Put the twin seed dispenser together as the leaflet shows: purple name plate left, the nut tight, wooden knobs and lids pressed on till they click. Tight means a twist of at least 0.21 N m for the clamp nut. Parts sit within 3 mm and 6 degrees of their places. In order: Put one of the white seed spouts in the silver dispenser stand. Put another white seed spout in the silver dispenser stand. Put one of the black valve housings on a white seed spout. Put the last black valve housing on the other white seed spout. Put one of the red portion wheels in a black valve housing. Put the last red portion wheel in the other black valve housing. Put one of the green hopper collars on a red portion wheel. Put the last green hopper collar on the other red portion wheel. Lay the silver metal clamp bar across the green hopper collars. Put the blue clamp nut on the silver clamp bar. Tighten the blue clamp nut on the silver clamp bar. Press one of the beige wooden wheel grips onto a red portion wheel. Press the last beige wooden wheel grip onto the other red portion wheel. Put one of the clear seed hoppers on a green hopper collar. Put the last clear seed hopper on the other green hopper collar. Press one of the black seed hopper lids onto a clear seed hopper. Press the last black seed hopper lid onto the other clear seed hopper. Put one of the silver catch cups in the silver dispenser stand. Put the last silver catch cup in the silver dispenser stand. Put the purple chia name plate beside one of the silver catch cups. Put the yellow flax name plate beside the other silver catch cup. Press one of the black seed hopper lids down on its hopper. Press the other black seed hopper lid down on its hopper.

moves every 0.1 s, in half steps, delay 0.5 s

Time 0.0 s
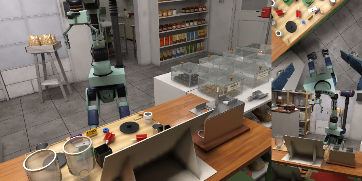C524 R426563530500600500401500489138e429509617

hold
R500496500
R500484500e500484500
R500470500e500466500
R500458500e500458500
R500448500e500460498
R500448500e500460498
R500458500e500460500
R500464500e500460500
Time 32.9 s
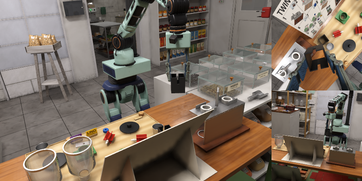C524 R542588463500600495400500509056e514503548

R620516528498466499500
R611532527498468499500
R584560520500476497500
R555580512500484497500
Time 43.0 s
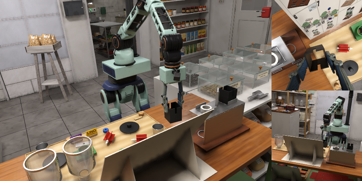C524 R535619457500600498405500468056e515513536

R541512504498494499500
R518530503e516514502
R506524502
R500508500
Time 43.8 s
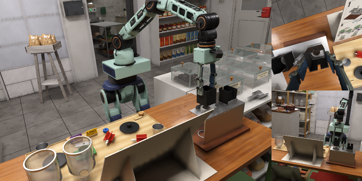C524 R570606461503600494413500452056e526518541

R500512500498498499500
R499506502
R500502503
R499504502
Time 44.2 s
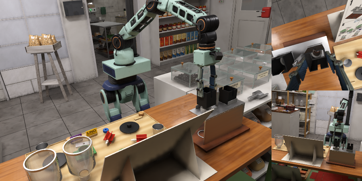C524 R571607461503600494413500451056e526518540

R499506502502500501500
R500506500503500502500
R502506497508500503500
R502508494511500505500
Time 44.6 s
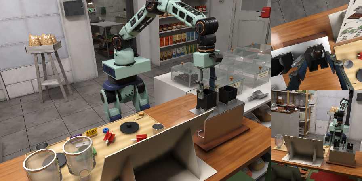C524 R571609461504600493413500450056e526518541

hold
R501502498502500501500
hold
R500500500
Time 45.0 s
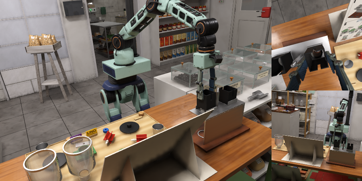C524 R571611461503600495413500450056e527521538

hold
hold
R503506502497502508500
R505514503494502515500
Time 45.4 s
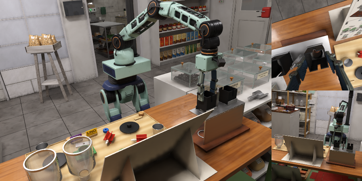C524 R571611461501600500413501450056e528524536

R506514502
R503508502
R500502500
R503502502
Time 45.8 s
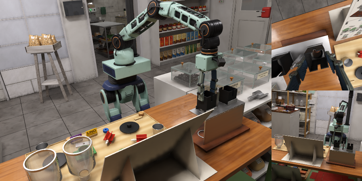C524 R571612461501600499413501450056e528524536

R502504501501500498500
R498504499503500495500
R497504498506500492500
R497504498504500491500
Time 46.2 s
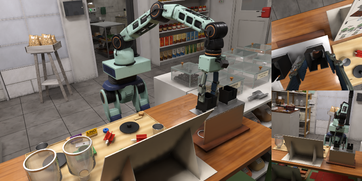C524 R572614461494600497413493451056e531527537

hold
R502500501501500498500
R502500501
hold
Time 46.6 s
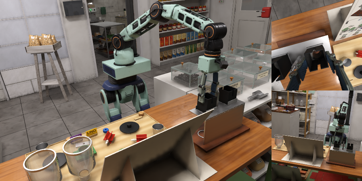C524 R572615461496600499413496451056e529527536

R502500501500500500510
hold
hold
hold
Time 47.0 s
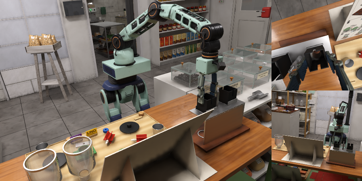C524 R571615461500600500413500451056e529526535

hold
hold
hold
R498466499
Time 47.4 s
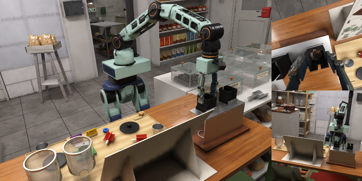C524 R571615461499600500413499451062e529526535

R494434498500502500538
R480424498500504500500
R462436498500506500500
R441466493500510500500
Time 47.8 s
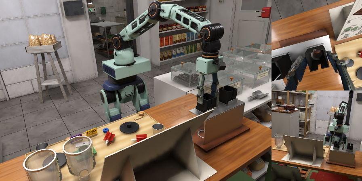C524 R571615461500600500413500451067e529527535

R422498489500514500500
R404528486503516500500
R394548487503518500500
R390558489500520500500e475484497
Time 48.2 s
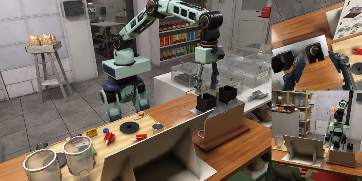C524 R568602460500600500412500453084e526523536

R392558490499520502500
R394562491499518502500
R395564492500518500500
R397568496500520500500
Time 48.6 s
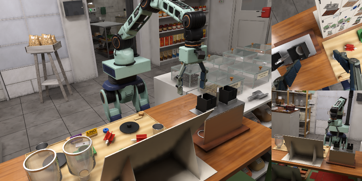C524 R550603458500600500407500462104e519515537

R401572498499520502500
R402574500499518502500
R404576501500518500500
R420580499500516500500
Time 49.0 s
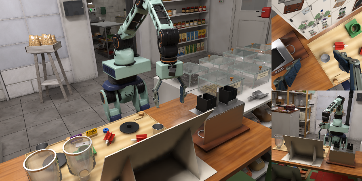C524 R526617456500600500403500477105e513512536

R441584500499512502500
R468574500499506502500
R488554499
R498528499
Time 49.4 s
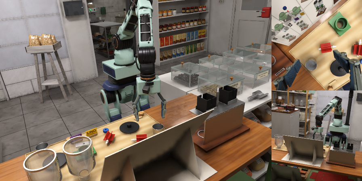C524 R504633455500600500400500491104e507514530

hold
hold
hold
R502518501
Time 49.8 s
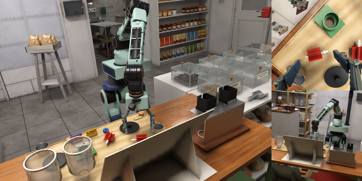C524 R493650455500600500400500499105e502522522

R502534501
R503538500
R503532500
R500518500
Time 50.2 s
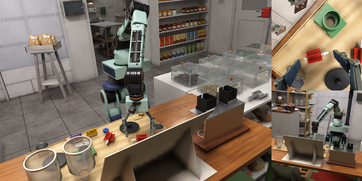C524 R493652455500600500400500499104e502524520

hold
hold
R500500500500500500460
R500500500500500500460
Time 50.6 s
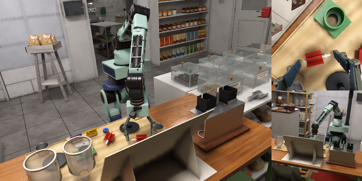C524 R494659455500600500400500499105e502527518

R500500500500500500460
R500500500500500500460
R500500500500500500460
R500500500500500500490
R500500500500500500490
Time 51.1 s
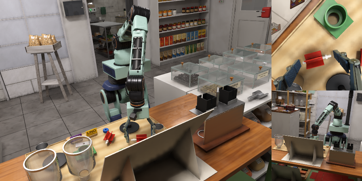C524 R494660455500600500400500499104e502529517

R500500500500500500490
hold
hold
hold
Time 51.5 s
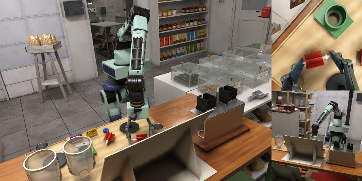C524 R494660455500600500400500499085e502529517

hold
R502464501e507480515
R503426502e508456530
R513396506500504500500
R523384509502508501500
R540382513503512500500
R557390520503516500500
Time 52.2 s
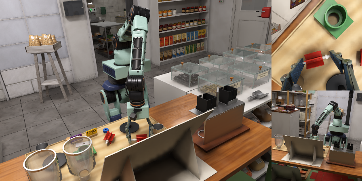C524 R494660455500600500400500499085e502529517

R575400526500520500500
R589414531500524500500
R598428535502528501500
R606438538502530501500
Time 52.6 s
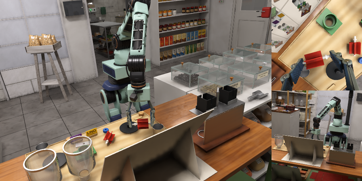C524 R498636456500600499400500503085e504516527

R612446535500532500500e544492548
R615450535501532498500e544500541
R619456533501534498500
R618464527500534500500
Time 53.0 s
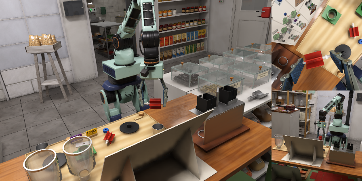C524 R514615463500600499402500519085e509506540

R620472524500534500500
R625478520501536498500
R629484518500536497500
R628488512498536499500
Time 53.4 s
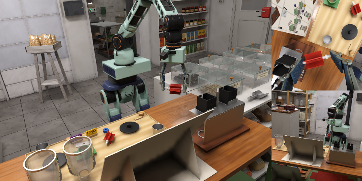C524 R539603471500600500410500543085e518504551

R624490512498536499500
R621496509500534497500
R599508509500528497500
R570524505500520497500
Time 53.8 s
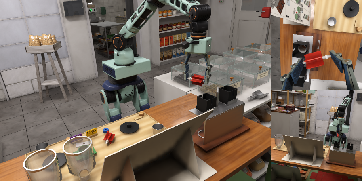C524 R566597476499600500425499566085e529509554

R539538501500512497500
R514542498
R504528498501502498500
R500508500
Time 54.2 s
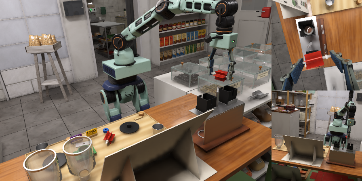C524 R593595479498600499444500583085e539524550

hold
R500500500
hold
R501508498
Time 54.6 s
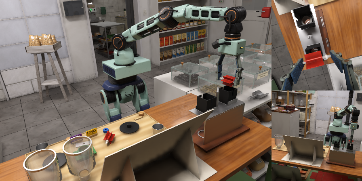C524 R600604479499600500451500587085e543535546

R500516497
R498518499499500502500
R500512500
R502508501
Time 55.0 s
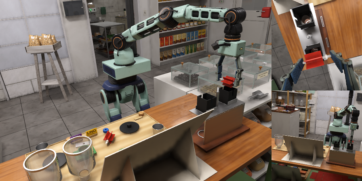C524 R600604479499600500451500587085e543535546

R500510500
hold
hold
hold
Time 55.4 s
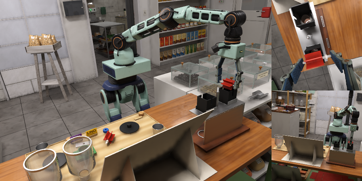C524 R600607479499600500451500587085e543536546

R500512500
R500526500
R500532500
R500530500
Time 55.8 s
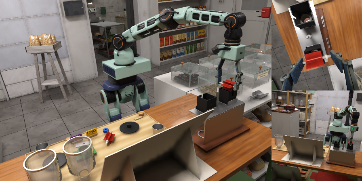C524 R600608479498600499451500587085e544537546

R500530500
R500526500
R500516500
hold
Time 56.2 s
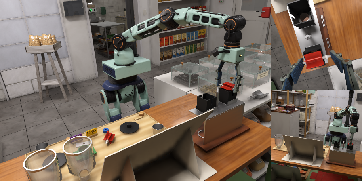C524 R600612479498600499451500587085e544537546

R500500500
hold
R500500500500500500510
hold
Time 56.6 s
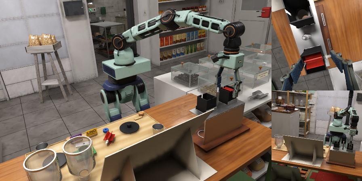C524 R600618479498600499451500587085e545539547

hold
hold
hold
hold
R498466499
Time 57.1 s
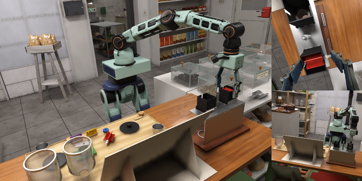C524 R600619479498600499451500587088e545539547

R496432499500498500500
R480412498500490500500e484464508
R461414497500482500510
R440436494500470500500
R421466491502460501500
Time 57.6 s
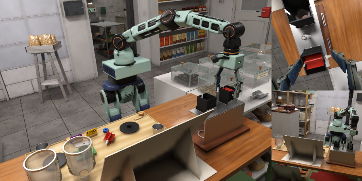C524 R600618479498600500451500587095e545539547

R405494489502454501500
R396514488502450501500
R393522488502446501500
R392526487499446502500
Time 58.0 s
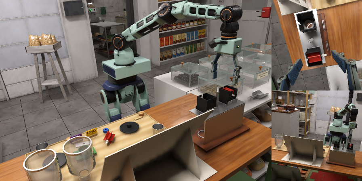C524 R594600478499600499442501582097e542530548

R389528488499446502500
R390528489502446501500e459470493
R392532487502446501500e459476488
R392534487500446503500
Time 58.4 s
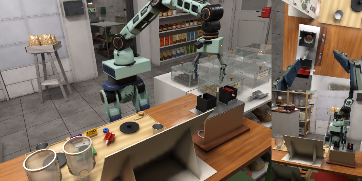C524 R570600476500600499414500551105e531512553

R392534487499446502500
R392536487500448500500
R388540489502446501500
R386542488500446503500
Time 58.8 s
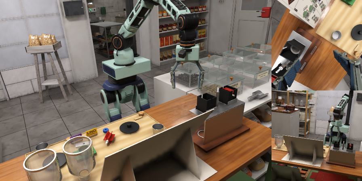C524 R549606473501600499401501517105e523506552

R387544486499446502500
R384548487499446502500
R387548486502448501500
R386550488502446501500
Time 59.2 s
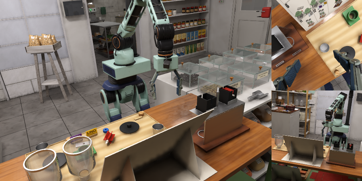C524 R525614470501600499403501476105e512502548

R387548486499446502500
R388548489499448502500
R389550488499448502500
R389552488500450500500e436532462
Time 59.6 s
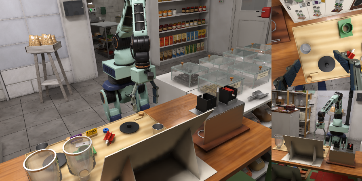C524 R500624467501600500421500439105e500501540

R406550490500458500500e444532468
R429552494499466502500
R457552494499480502500
R483550496499492502500
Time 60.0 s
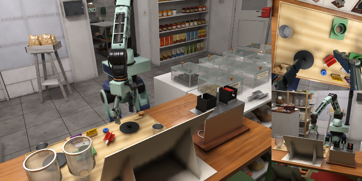C524 R475635465500600500452500412105e486506531

R496532499
hold
hold
hold
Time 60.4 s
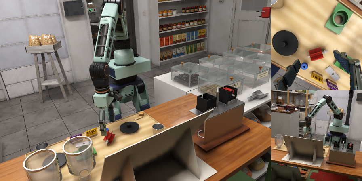C524 R456647462501600500480501402105e473513523

R504518498
R507534497
R506540499500502500500
R503532500
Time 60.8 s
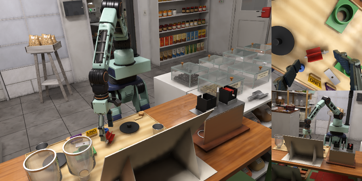C524 R455652462500600500482500402105e471517519

R500518500
hold
hold
R500500500500500500460
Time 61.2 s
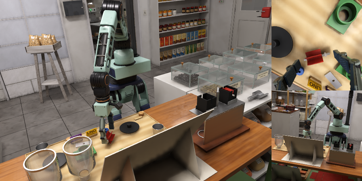C524 R456657462500600500482500402105e471519518

R500500500500500500460
R499500502500500500460
R499500502500500500460
R500500500500500500490
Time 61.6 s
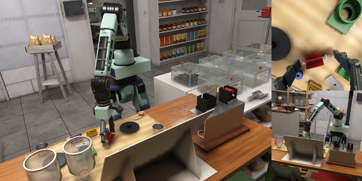C524 R456660462500600500481500402105e471522516

R500500500500500500490
R500500500500500500490
hold
hold
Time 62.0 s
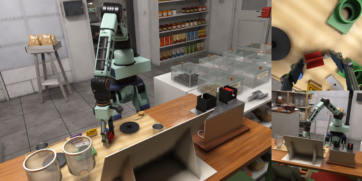C524 R456660462500600500481500402086e471522516

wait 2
R503466500
R507428500500504500500
R527406500500516500500
R550406501500530500500
R573424500503544500500
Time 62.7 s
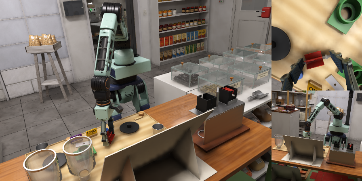C524 R456660462500600500481500402085e471522516

R584446498503552500500
R591458496500554500500
R594462498500556500500e569488524
R593464500500556500500e568494526
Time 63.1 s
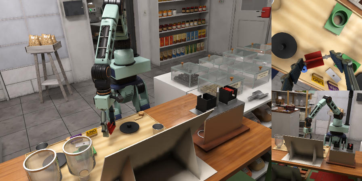C524 R460644462500600499473499404085e473514522

R592466499500556500500e560496526
R590466500501556498500e554498524
R590464500500556497500
R590464500500556500500
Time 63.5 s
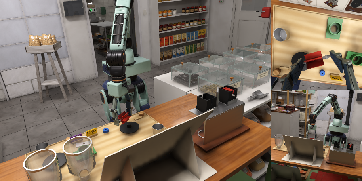C524 R481631462500600500433500425085e490507530

R590464500500554500500
R593464500500556500500
R592466499500558500500
R593466500501558498500
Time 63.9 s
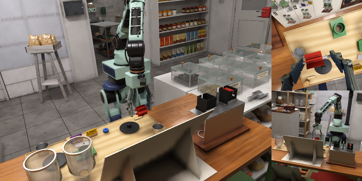C524 R499624462500600500410500456085e500506535

R590464500501556498500
R590464500498556499500
R593464500498556499500
R593464500500556500500
